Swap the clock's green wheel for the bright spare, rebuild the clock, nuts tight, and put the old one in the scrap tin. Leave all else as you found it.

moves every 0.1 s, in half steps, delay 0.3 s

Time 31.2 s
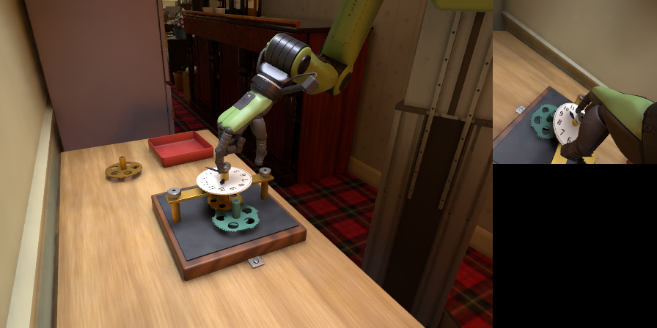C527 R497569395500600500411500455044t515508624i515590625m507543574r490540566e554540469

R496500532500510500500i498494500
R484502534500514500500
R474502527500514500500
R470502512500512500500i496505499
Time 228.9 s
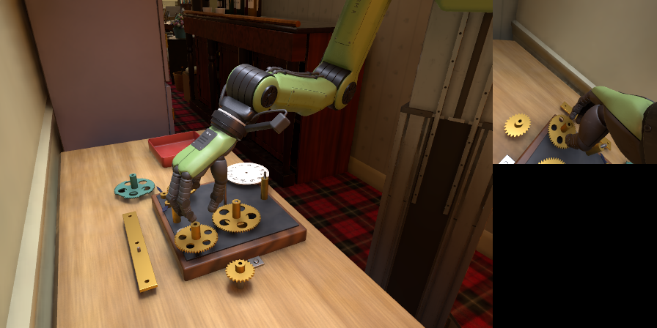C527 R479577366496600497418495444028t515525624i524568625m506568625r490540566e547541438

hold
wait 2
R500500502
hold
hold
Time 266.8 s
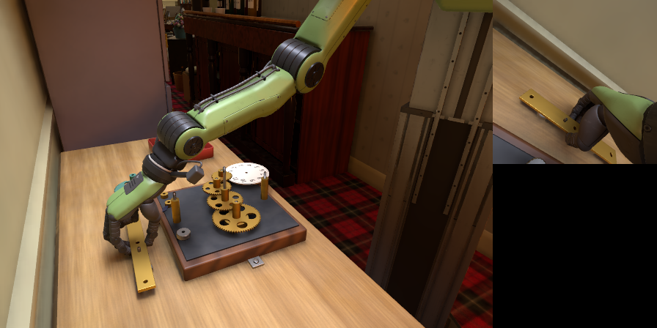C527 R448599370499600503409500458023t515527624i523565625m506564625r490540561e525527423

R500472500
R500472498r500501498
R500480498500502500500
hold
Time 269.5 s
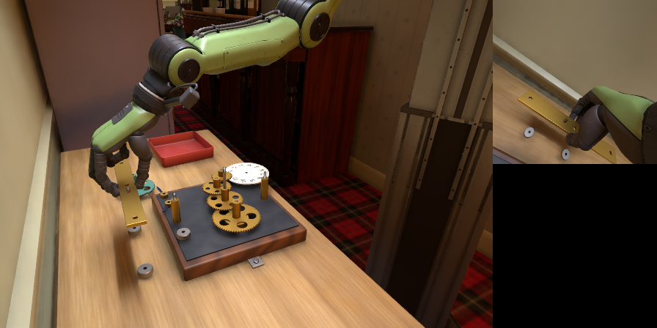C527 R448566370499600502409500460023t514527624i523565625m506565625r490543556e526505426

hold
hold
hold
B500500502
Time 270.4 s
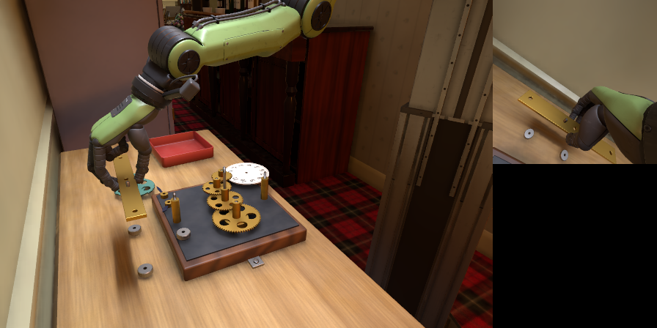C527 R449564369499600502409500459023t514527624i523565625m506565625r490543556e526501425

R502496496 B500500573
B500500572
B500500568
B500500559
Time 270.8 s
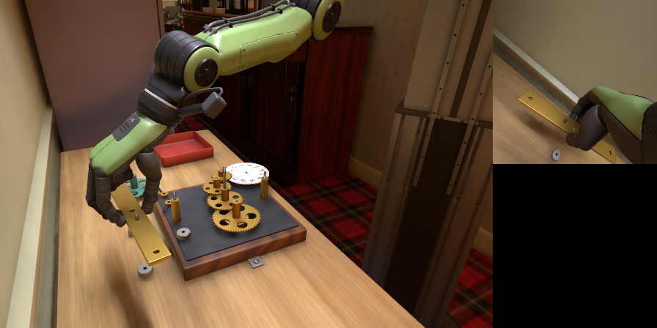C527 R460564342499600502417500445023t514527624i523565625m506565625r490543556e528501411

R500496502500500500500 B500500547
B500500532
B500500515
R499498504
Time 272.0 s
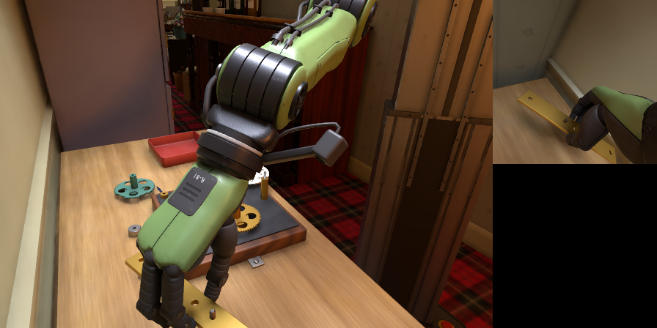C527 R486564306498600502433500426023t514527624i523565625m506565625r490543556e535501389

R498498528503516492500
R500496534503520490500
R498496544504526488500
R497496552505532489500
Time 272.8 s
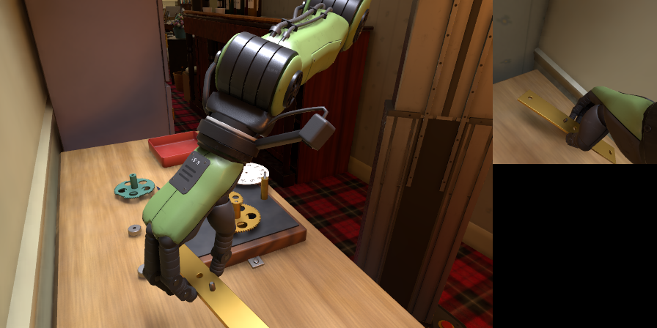C527 R486564317508600504419509442023t514527624i524565625m507565625r490543556e534503396

R499498558505536493500
R499496558505538493500
R501496559505538495500
R501496559504536497500
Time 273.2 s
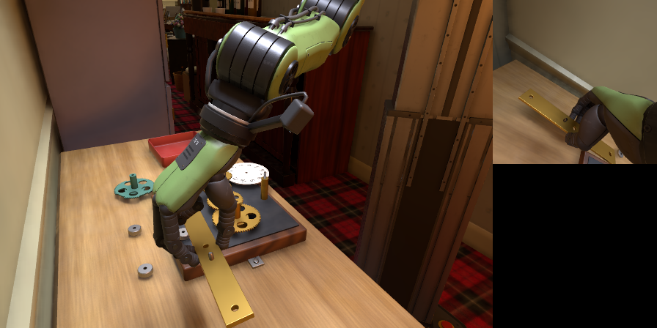C527 R486564329516599504408516464023t515527624i524565625m506564625r490543556e532505404

R500498561504536499500
R501496559504538499500
R503496559504538501500
R501496559504536502500
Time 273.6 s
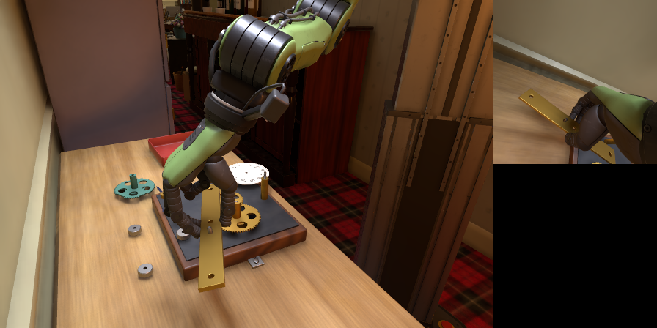C527 R486563341520598502403520490023t515527624i524565625m506564625r490543556e531506411

R503500559504536502500
R503500557504538502500
R503500557503538504500
R503498557503536506500
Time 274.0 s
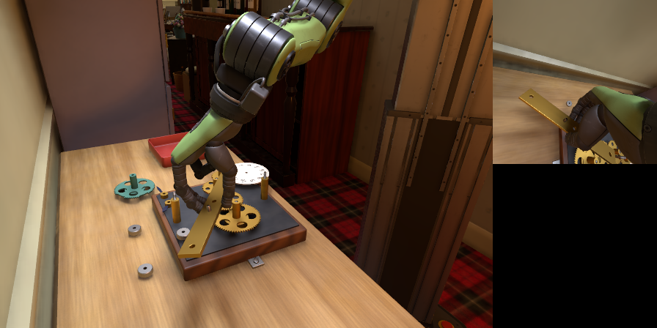C527 R486563353520598499403520517023t515527624i524565625m506564625r490543556e530506419

R503500557503536506500t500521494i499491498
R503502557503536508500
R503502557503536508500
R503502557503536510500
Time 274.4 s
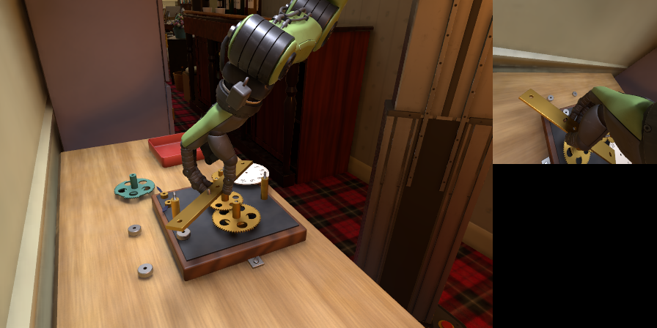C527 R486564364516599496411516543023t516527624i524565625m506564625r490543556e529506425

R505504555503536510500
R505504557502536512500
R503504555502534512500
R503504555502532512500
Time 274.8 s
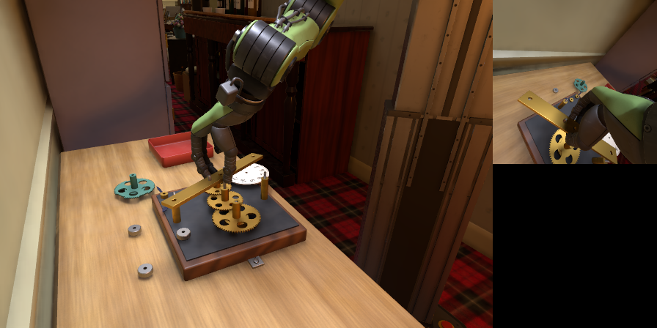C527 R486564376508600494424510564023t515527624i524565625m506565625r490543556e529506432

R504504547502528512500
R505504541503524510500
R502502529503518508500
R502500518501512506500
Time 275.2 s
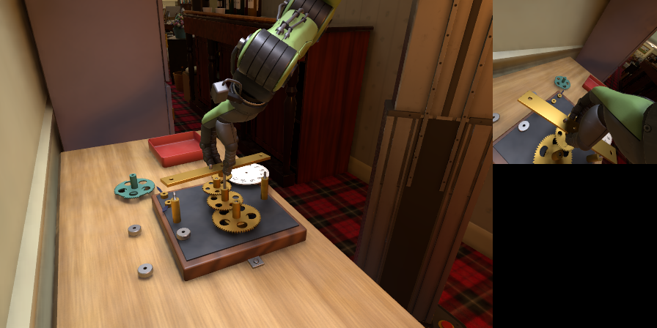C527 R487566388498600495442503581023t515527624i524565625m506565625r490543556e530505438

R501500508
hold
R502498500
hold
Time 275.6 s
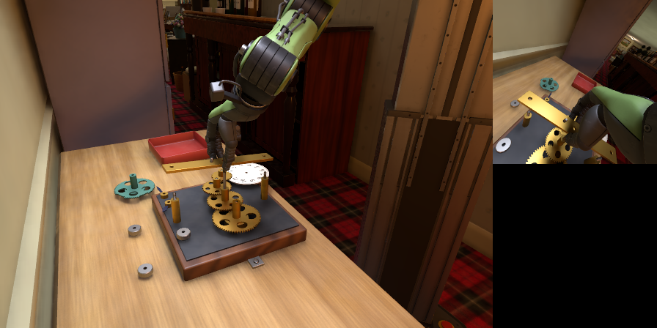C527 R487567394491600497453499588023t514527624i524565625m506565625r490543556e530505440

R502498500500502500500
R502502500500504500500
R504506499500504498500
R504508499500504498500
R502508498500504498500t502521493
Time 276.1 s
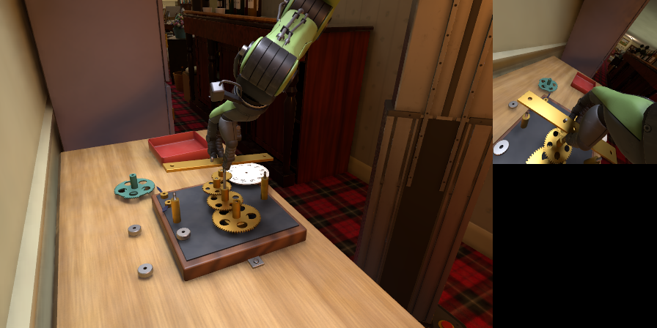C527 R487567395490599497454498589023t514527624i524565625m506565625r490543556e530505441

R500508498500502498500
R500508498500500498500
hold
hold
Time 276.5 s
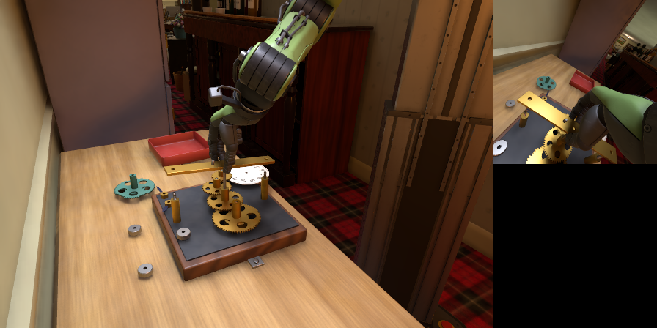C527 R487569395491600498457498590023t514527624i524565625m506565625r490543556e531505439

hold
R500506498502500496500
R500516498505500493500
R498520498507500491500
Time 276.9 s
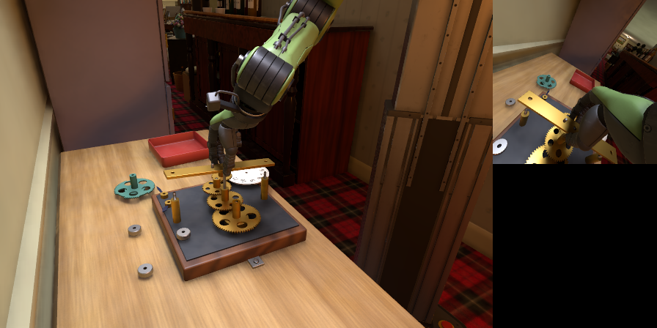C527 R487570395492600498457498590023t515527624i524565625m506565625r490543556e531506438

R498516498505500493500
R500508500503500494500
hold
R502496500500500500500
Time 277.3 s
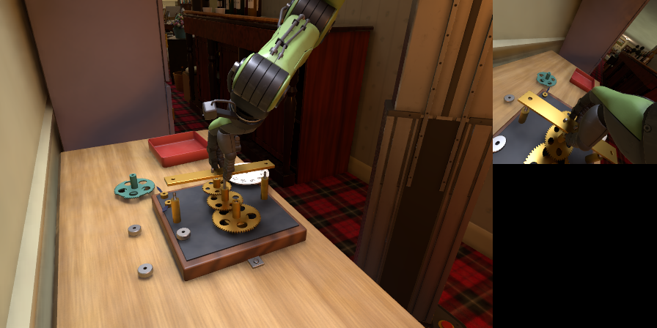C527 R487573395496600501457497590023t515527624i524565625m507565625r490543556e531506435

hold
R500498500
R500504500500500498500
R500510500501498496500
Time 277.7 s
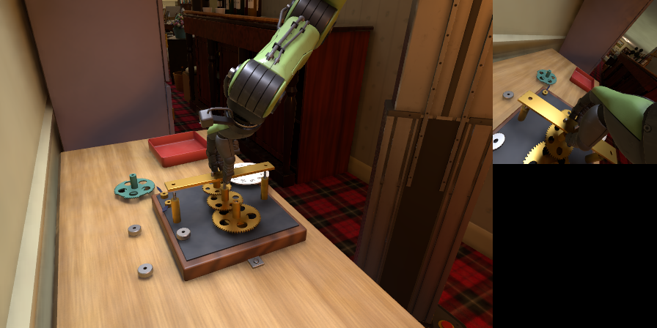C527 R487574395498600503457497590023t515527624i524565625m507565625r490543556e531507434

R500510498501498496500
R500508498
R500506498500500498500
R500506500502500498500
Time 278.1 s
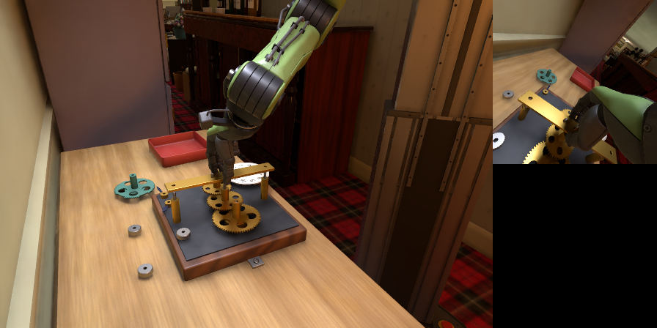C527 R487575395499600503456497590023t515527624i524565625m507565625r490543556e531507433

R500506500502500496500
R500506498
hold
Rt502520494
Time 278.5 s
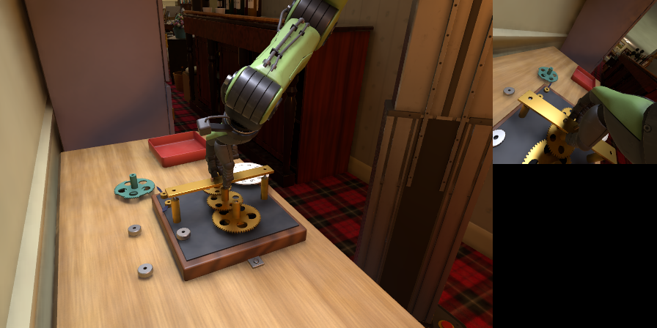C527 R487577395501600504456497590023t515527624i524565625m507565625r490543556e531507432

hold
hold
R500502500500500498500
R500506500
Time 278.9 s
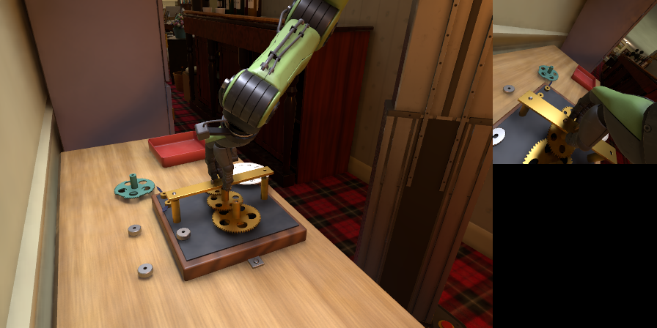C527 R487578394502600504456497590023t515527624i524565625m507565625r490543556e531507431

R500508498502502496500
R500508498502502496500
R500508498502500496500
R502506500
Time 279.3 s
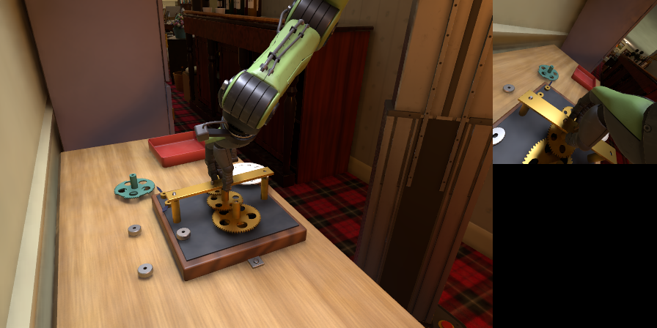C527 R487579395503600505456497590023t515527624i524565625m506564625r490543556e531507430

R502502500500500498500
hold
hold
R500502500t501515496i499493498m499491496
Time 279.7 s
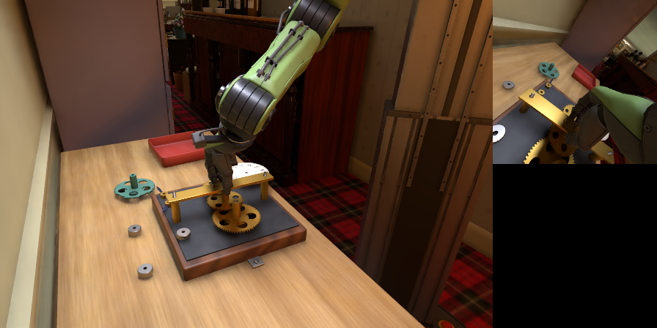C527 R487581394506600506456497590023t515527624i524565625m507565625r490543556e531507428

Rt500505499i500498499m500497499
Rt500499500i500501500m500501500
Rt500498500i500502500m500502500
Rt500497500i500503500m500503500
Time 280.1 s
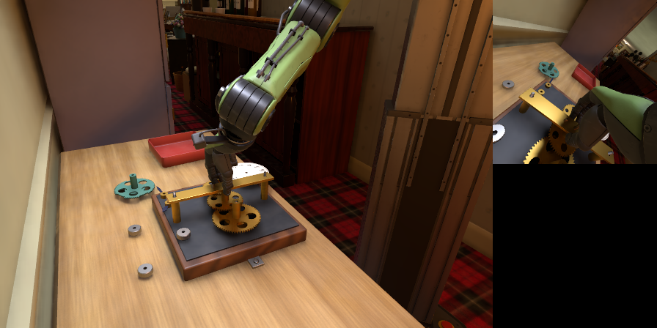C527 R487581395506600506456497590023t515527624i524565625m506565625r490543556e531507428

Rt500496500i500504500m500504500
Rt500491500i500509500m500509500r500498504
Rt500494500r500497506
Rr500498508
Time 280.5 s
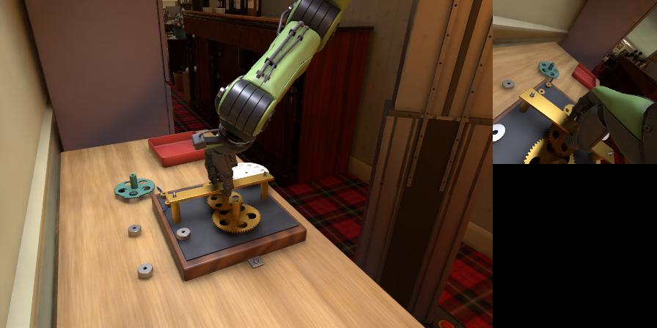C527 R487581394506600506456497590029t515524624i524568625m506568625r490543556e531507427

hold
Rr500500504
hold
Rr500500502
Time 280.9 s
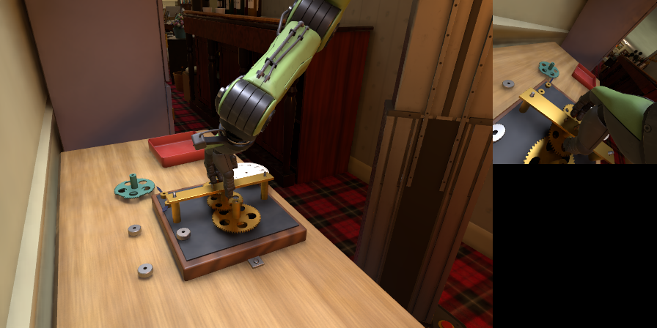C527 R487581395506600506456497590043t515518624i524576625m506576625r490540562e531507427

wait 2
R500490498502494496500t500508500i500491500m500491500
R500482498505484491500t500512500i500488500m500488500
R498470498508472485500t500512500i500488500m500488500
R498462498508462481500t500509500i500494500m500494500
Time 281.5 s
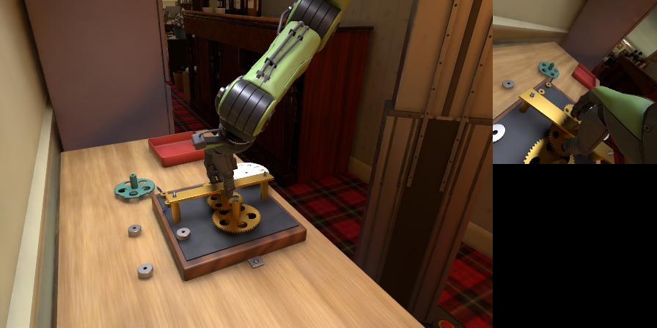C527 R487581395506600506456497590043t515517624i524576625m506576625r490540566e531507427

R498452498511452479500t500503500i500496500m500496500
R498448498511442475500t500503500
R498444498511436475500t500502499i499497499m500497499
R500446498513434477500t501509497i499494498m500494498r500500498
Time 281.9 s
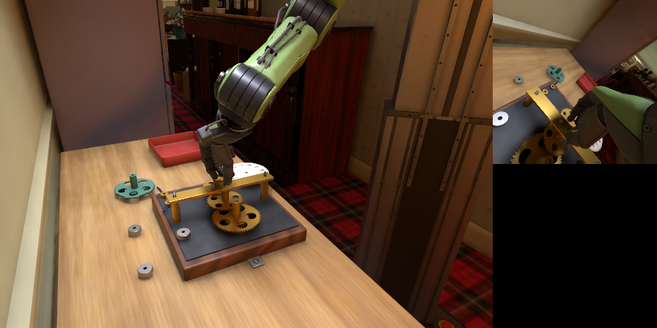C527 R487574394515598514437498578018t515531624i524563626m506563625r490540566e530506430

R504456501513434479500t500501500i500499500m500499500r499500500
R505466505513434479500i500501501m500501501r500500501
R509480509514432482500m500503501r500500501
R511490511514432482500
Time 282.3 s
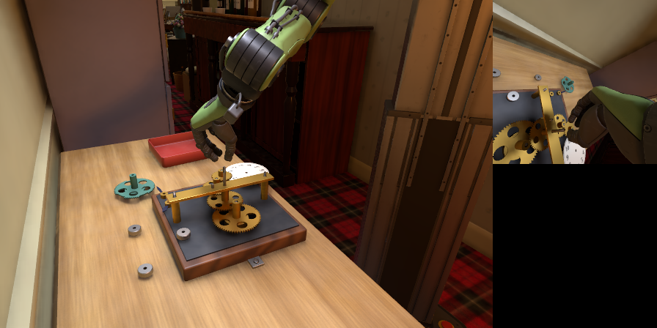C527 R487563395520593531410505542008t515536623i523558624m506559624r490540565e527504437

R512498514514432484500
R512500514514432486500
R514504514514432486500
R514508514514432488500
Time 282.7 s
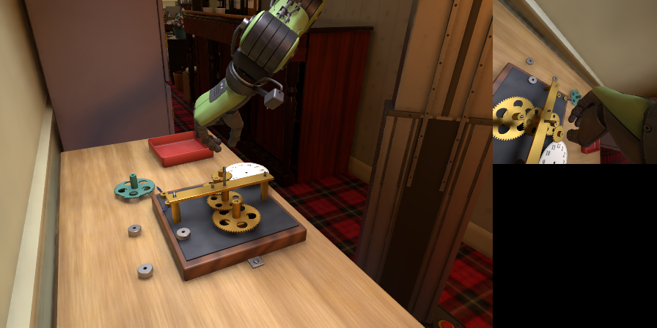C527 R488559397513587548401516496013t515533624i523561626m506561625r490540566e525501445

R514510516515432490500
R514510518515432490500
R514512518515432492500
R512514518515432494500
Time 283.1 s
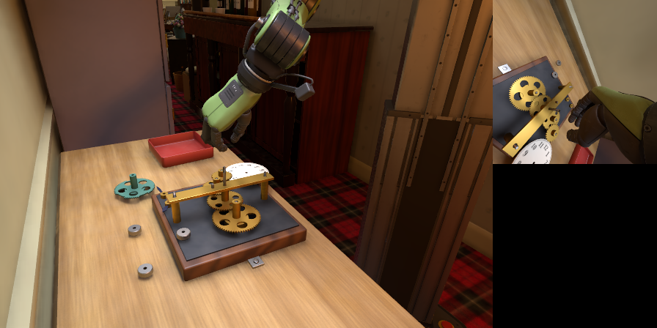C527 R490560401493581559416527453013t515533624i523561626m506561625r490540566e526498454

R510514519517432494500
R510514519517432496500
R509514521516432498500
R509514521516432500500
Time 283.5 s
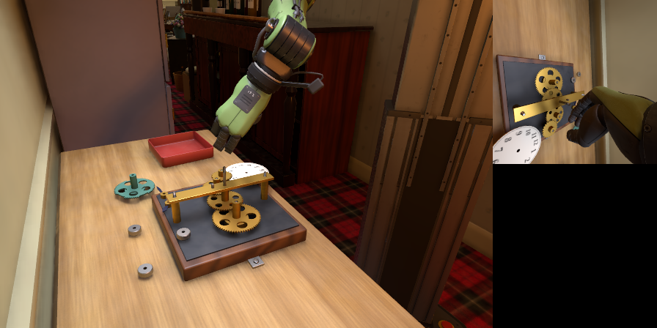C527 R491562404468575558449538423013t515533624i523561626m506561625r490540566e526493464

R509514523516430500500
R507514523516430502500
R505512523516432504500
R505512523514432504500
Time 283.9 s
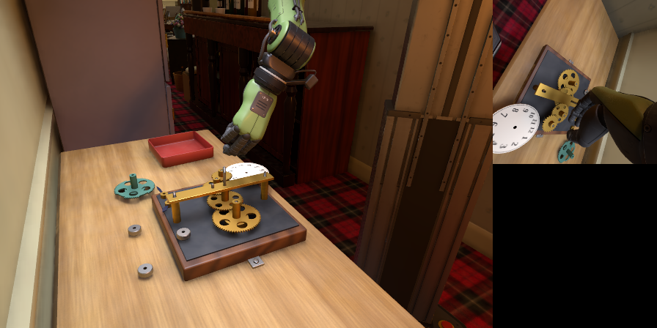C527 R492564408443569545491549413013t515533624i523561626m506561625r490540566e525486472

R505510525513432506500
R503510527513430506500
R501510524513430508500
R501510524511430509500
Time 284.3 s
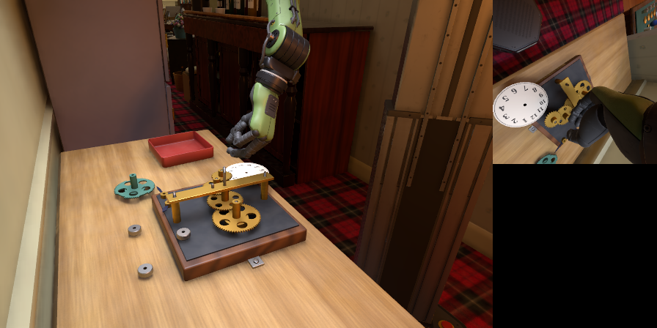C527 R492567412425564519531558425013t515533624i523561626m506561625r490540566e524479478

R503510525509432509500
R503510527507432511500
R505510527502432512500
R506512529498430514500
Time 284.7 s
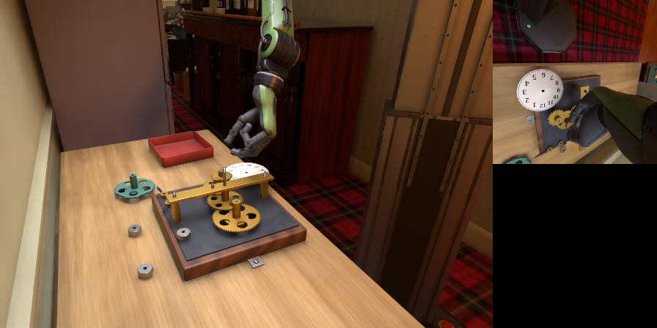C527 R492568415420558484558566453013t515533624i523561626m506561625r490540566e520471481

R508514529494432517500
R512514532491436523500
R516514532490440529500
R518514531490444533500
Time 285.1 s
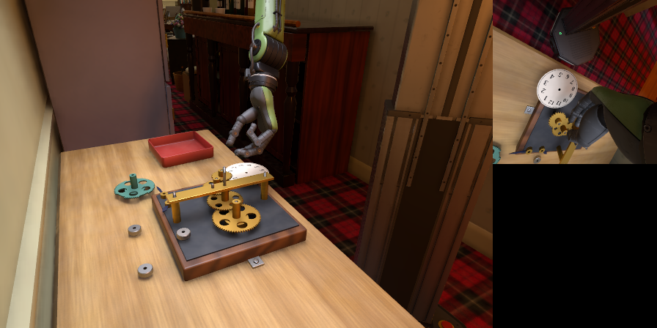C527 R494571420432551448567573485013t515533624i523561626m506561625r490540566e519465484

R519512529489446537500
R516510530491448539500
R514508530495450542500
R513506528498452544500
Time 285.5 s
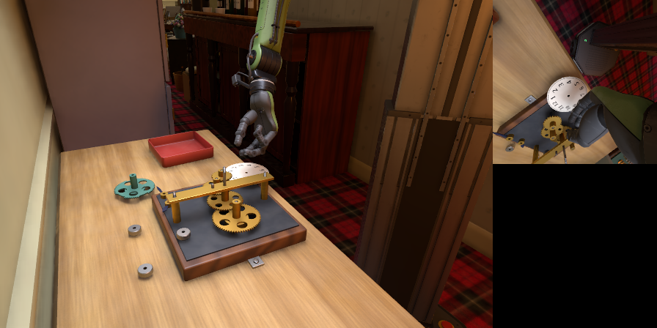C527 R497573425451534420552585505013t515533624i523561626m506561625r490540566e525468487

R513504526501456540500
R511502522500464534500
R508502515501474524500
R505500509502482518500
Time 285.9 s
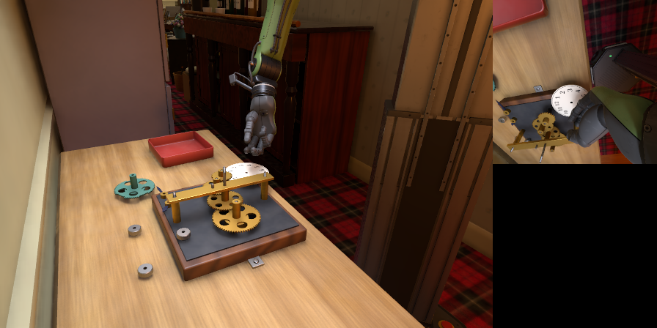C527 R501574431475520405522597515013t515533624i523561626m506561625r490540566e532472489

R501500506501490510500
hold
hold
hold
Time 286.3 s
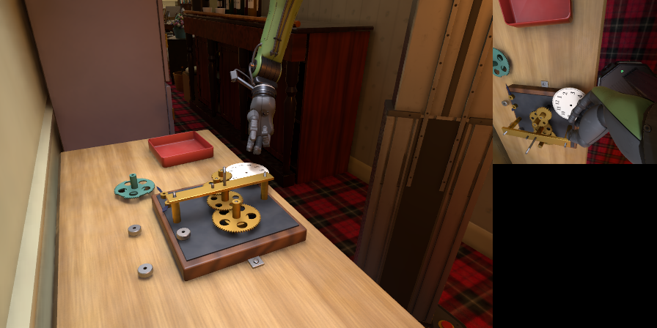C527 R503574434489518402502598517013t515533624i523561626m506561625r490540566e534473489

B500500495
B500500481
R502500500 B500500463
R502500502 B500500451
B500500451
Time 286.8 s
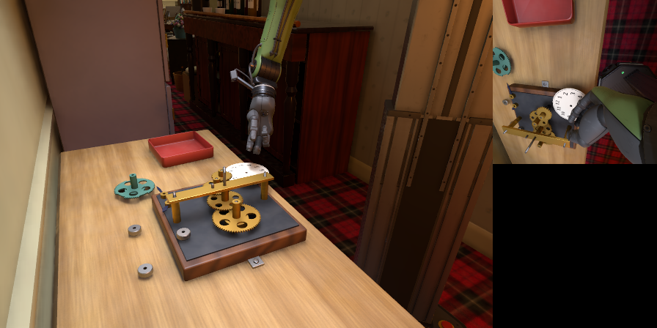C527 R503574434489517402502599517013t515533624i523561626m506561625r490540566e534473489

B500500464
hold
hold
hold
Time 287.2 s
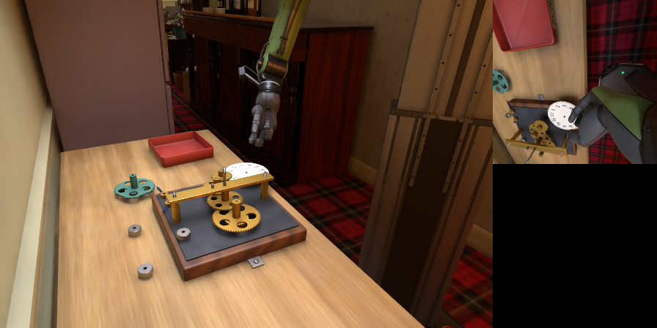C527 R505574448477517404504599517013t515533624i523561626m506561625r490540566e542473499

hold
hold
hold
R504508497500504500500
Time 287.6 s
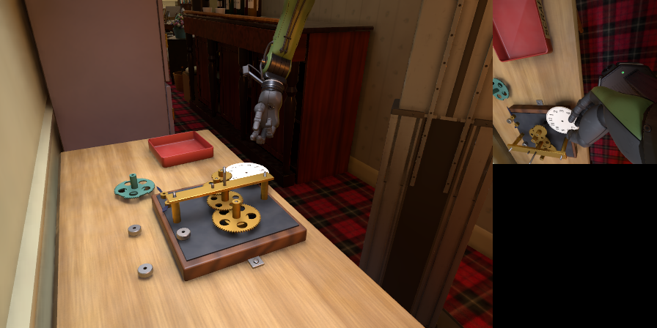C527 R505574451475517405505598517013t515533624i523561626m506561625r490540566e544473501

R507520493500510500500
R511532489500514500500
R514540488500518500500
R514548486500520500500
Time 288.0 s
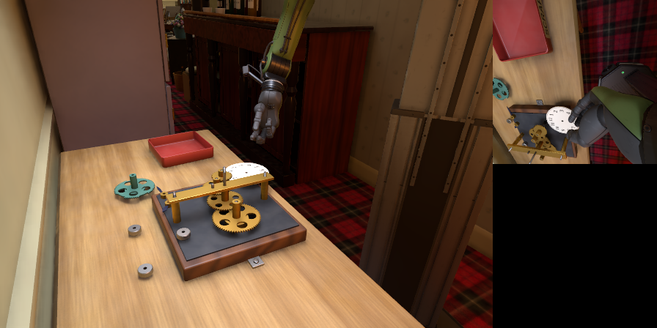C527 R505575451474517405505599517013t515533624i523561626m506561625r490540566e544474500

R514552486500520500500
R510552485502518500500
R506546485502514500500
R501530480500510500500
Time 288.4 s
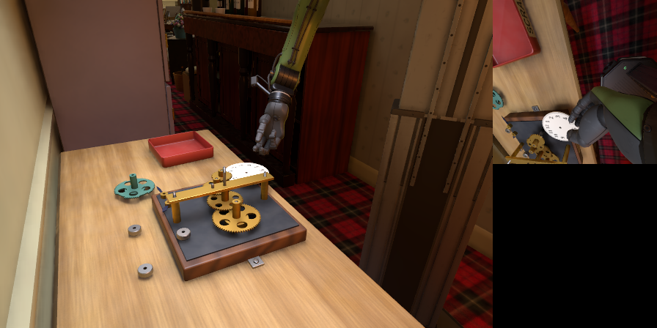C527 R507583448463517409506599515013t515533624i523561626m506561625r490540566e551482497

R493514475500506500500
R489504474500504500500
R489500478
R494500487500502500500
